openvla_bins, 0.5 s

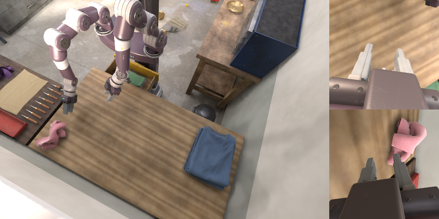R -674 13 1038, -29 90 32, -16 29 -94, 34. L -343 -81 901, -58 51 63, -43 -85 30, 43. Base. Camera 1884, 7 -36 -93

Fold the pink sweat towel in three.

121 138 127 136 82 96 82 128 128 128 128 128 128 116 128 128 128
